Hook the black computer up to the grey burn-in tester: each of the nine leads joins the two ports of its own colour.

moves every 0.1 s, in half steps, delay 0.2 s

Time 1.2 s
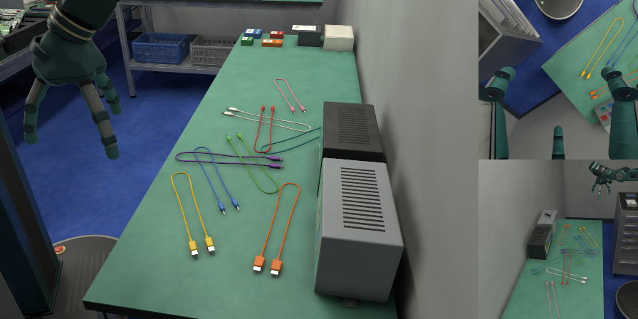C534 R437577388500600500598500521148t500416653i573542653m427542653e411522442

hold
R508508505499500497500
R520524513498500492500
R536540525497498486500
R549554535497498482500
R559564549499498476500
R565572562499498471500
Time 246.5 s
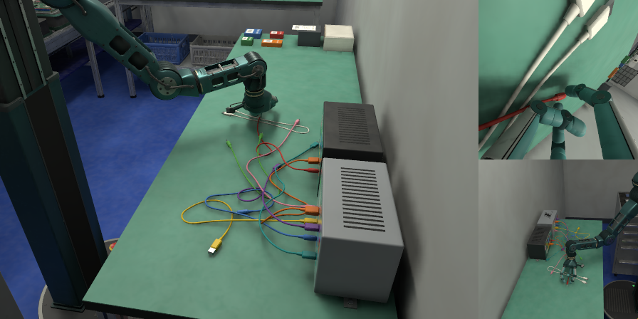C534 R518656561521565573518424563033t500530607i519511652m481511652e446607510

Ri491495500m509495500
Ri488493499m512493499
Ri487493498m513492498
Ri490494497m510494497
R500502500i484491493m516491493
Ri484491492m517490492
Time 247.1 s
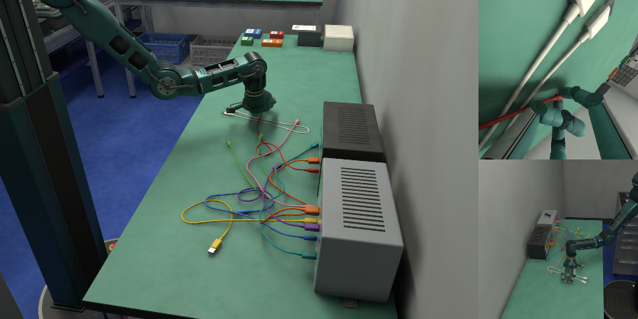C534 R518656561521565573518424563021t500530606i512507653m488507653e446607510

Ri484491492
Rm516491491
hold
hold
R489490507
R474478515
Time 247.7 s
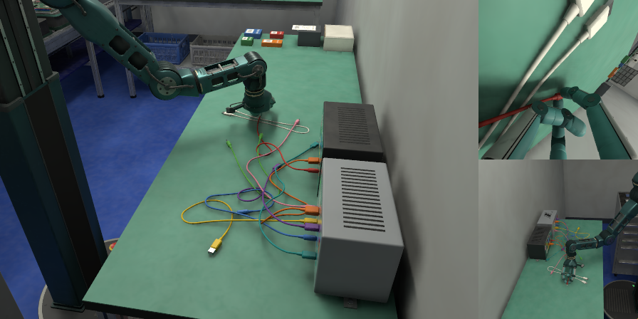C534 R518655561521565573518424563020t500530607i511506654m489506654e446607509

R455472526500494500500
R438472532500490500500
R428474535500488500500
R427478537502488501500
R429478538502486501500
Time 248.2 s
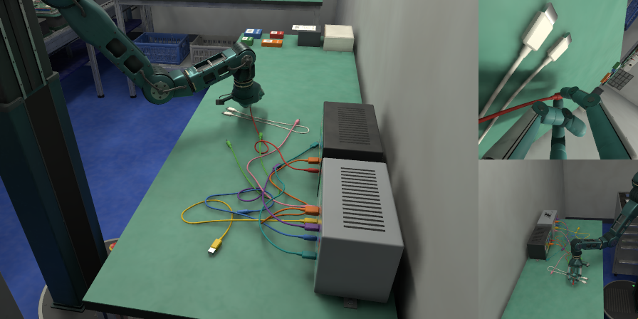C534 R506649567518566573515425564020t500530606i511506654m489506654e440611511

R435478535500488500500
R461486520500492500500
R487496506
hold
hold
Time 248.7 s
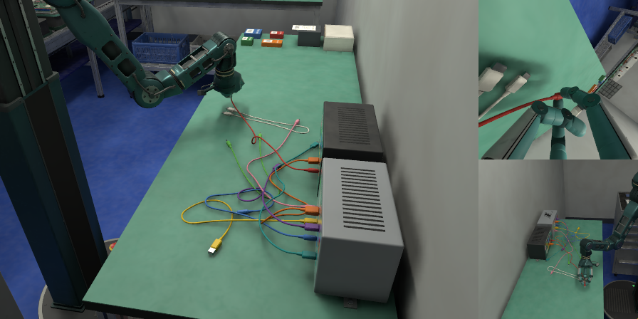C534 R491645575511566575509425565020t500530607i511506654m489506654e432615513

hold
hold
R497488482506500494500
R494476461511500486500
R490474433514504481500
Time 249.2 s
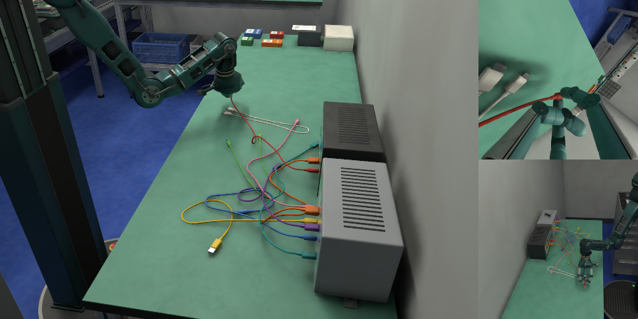C534 R491643573512564576508423564020t500530606i511506654m489506654e431615511

R491474409516508479500
R492474389511514483500
R492476377507522488500
R494482374503530492500
R497486373500532496500
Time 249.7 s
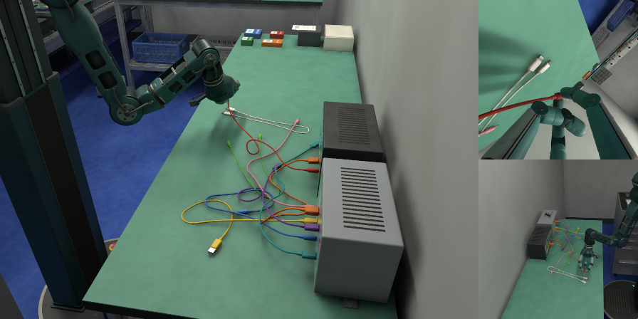C534 R489636551527553580500417555020t500530607i511506654m489506654e419622500

R500486372500534496500
R503490372500538496500
R505492371498538496500
R507494372497538498500
R512496373498540496500
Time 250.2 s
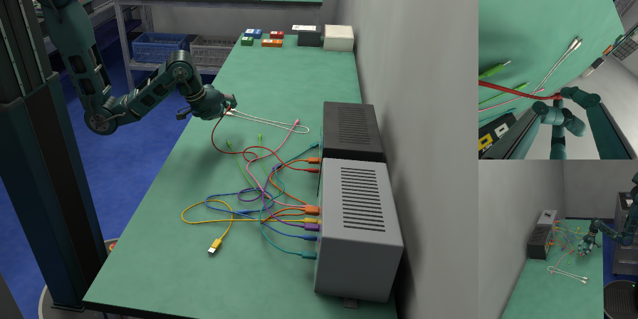C534 R490633515554550567513416552020t500530606i511507654m489506654e406624492

R513498374498542496500
R514498372497540498500
R516498373497540498500
R519500375498540499500
R522500375498540499500
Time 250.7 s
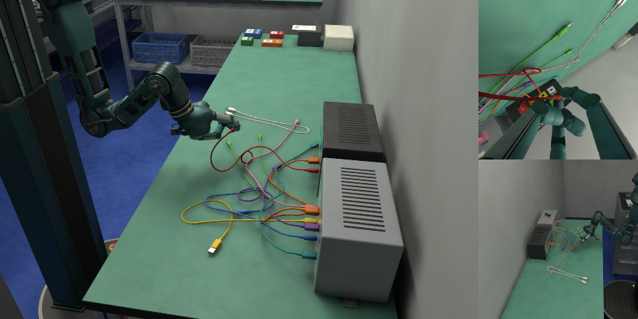C534 R494631476578549539530416545020t500530607i511507654m489506654e405624488

R522500375499540502500
R523498377498540503500
R525498378500538504500
R527498378503538507500
R528498376504536509500
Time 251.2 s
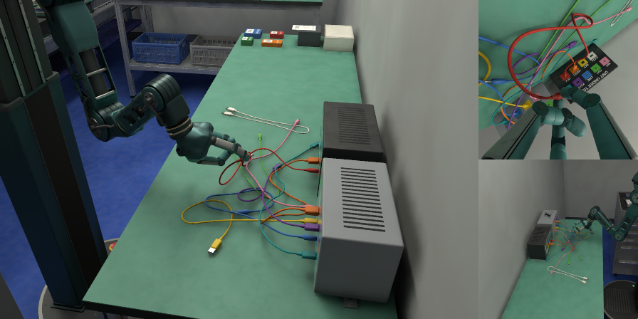C534 R500631441586550509545417532020t500530606i511507654m489506654e415621477

R530498377503536511500
R535498378503534511500
R538498380505530510500
R541500379505526508500
R545502384501522506500
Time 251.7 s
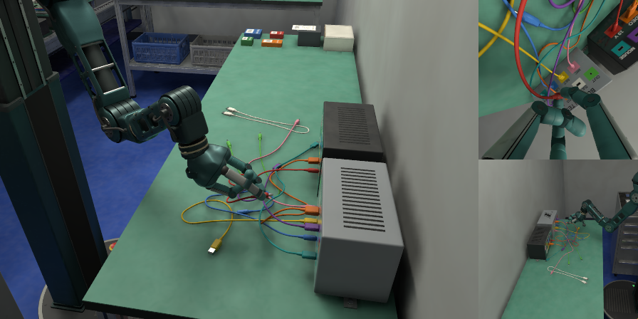C534 R509631406580558484560421511020t500530607i511507654m489506654e430610459

R546504401500514504500
R545504424
R540504452500502500500
R533506474
R520504491
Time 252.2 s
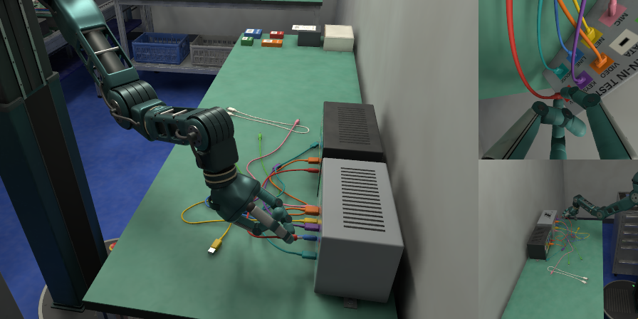C534 R521632381576561477563423503020t500530606i511507654m489506654e443591443

hold
hold
hold
hold
hold
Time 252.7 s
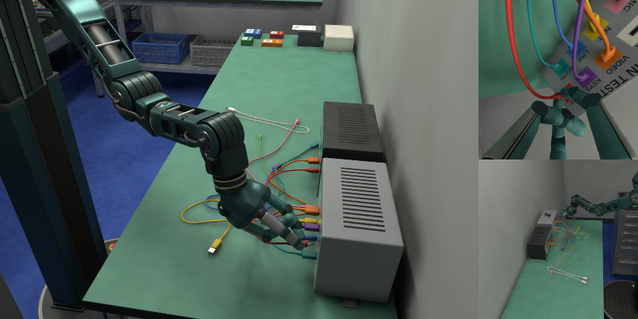C534 R523632380576561476563422503020t500530607i511507654m489506654e445588442

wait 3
R508500498502500508500
R514498497502500515500
R514496497501498513500
R510498499
R508498498
